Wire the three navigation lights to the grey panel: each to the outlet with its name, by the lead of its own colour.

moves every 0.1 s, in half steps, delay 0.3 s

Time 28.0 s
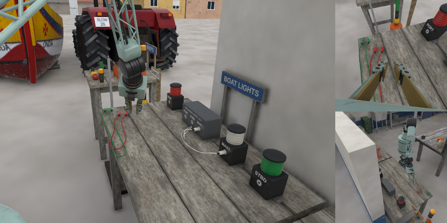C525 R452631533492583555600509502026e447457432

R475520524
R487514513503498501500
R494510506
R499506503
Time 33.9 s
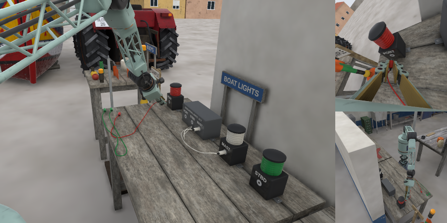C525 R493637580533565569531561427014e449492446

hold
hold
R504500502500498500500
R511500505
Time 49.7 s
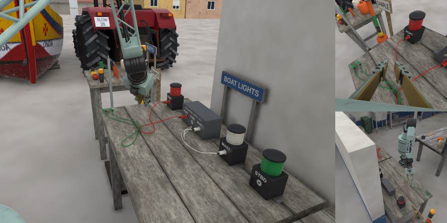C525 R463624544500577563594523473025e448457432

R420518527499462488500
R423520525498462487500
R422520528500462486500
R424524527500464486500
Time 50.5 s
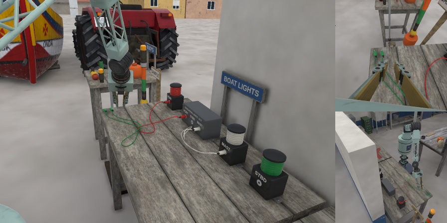C525 R430632555483581556597503524025e435468440

R488514508
R497510502
R497506499
hold
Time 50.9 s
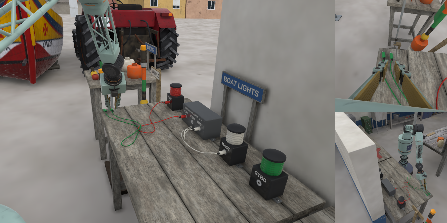C525 R421636558482582554594499533025e430472442

hold
R500500507500496500500
R498500518500490500500
R496504529500480500500
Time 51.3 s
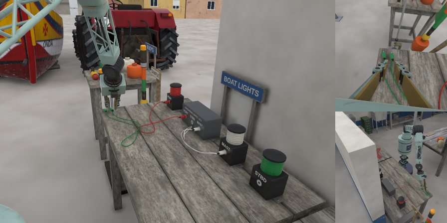C525 R420638558481582554594500534025e430473443

R495506535500472500500
R495510535501468502500
R493516533501470502500
R491520530501478502500
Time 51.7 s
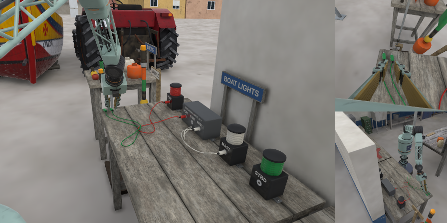C525 R420638562477582552592500540025e432476444

R491522523501488502500
R494520516
R495518511
R496510505
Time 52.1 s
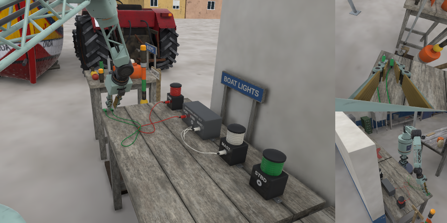C525 R418642569467583545581500559025e436489448

R497506502
R500504500
hold
hold
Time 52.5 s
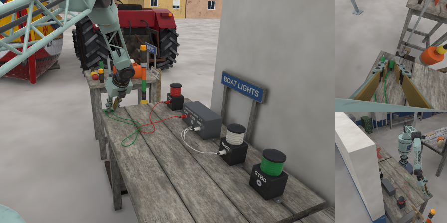C525 R417645571466582546581500559025e436492449

R500500500500500500474
hold
hold
hold
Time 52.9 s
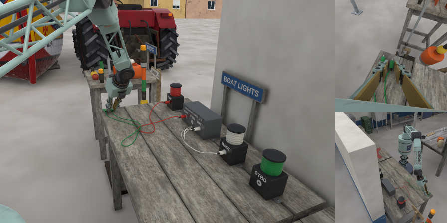C525 R417645570466582546581500559025e436492449

hold
hold
hold
hold
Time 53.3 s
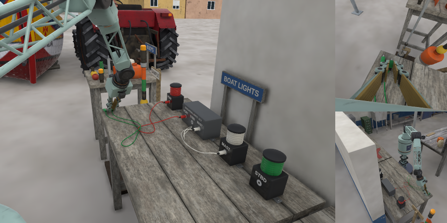C525 R417645571466582546581500559014e436493449

R500488500
R502474499
R513454491501504502500
R527444479500510507500
R544446466499518513500
R556460458496526519500
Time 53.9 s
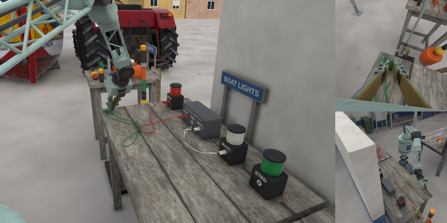C525 R418641570466582547581500558014e436488447

R561476454494530521500
R562482456496530519500
R559486456498532518500
R559490456497532517500
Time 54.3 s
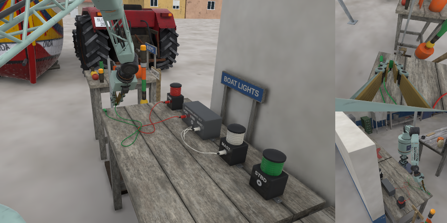C525 R429632562466578553590510543014e444476442

R560490453496534515500
R561492454496534515500
R560492453496534512500
R560496453497534509500
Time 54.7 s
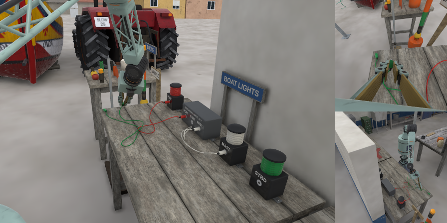C525 R441629553470574560595522520014e451469438

R563496453497536509500
R564498452496538508500
R564500452494538506500
R566500451496538505500
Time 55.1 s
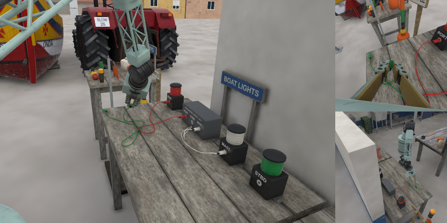C525 R452628544478573565595530499014e455464434

R568500450495538503500
R568504450495538503500
R566506451494538502500
R567506453494538499500
